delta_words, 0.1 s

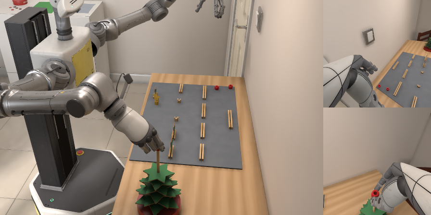R -17 630 762, 41 87 29, 58 0 -81, 7, tips 16 35 134, 16 67 135, 7 49 68, -11 46 61. L 214 543 1654, -28 90 -32, -74 0 67, 104, tips 9 10 133, 25 -112 135, 6 -113 135, -11 -113 131. Base. Camera 893, 0 55 83, 100 1 0

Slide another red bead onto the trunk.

R down 1 close 7t501507498i501492498m500500500r500499500 Li500500500m500500500
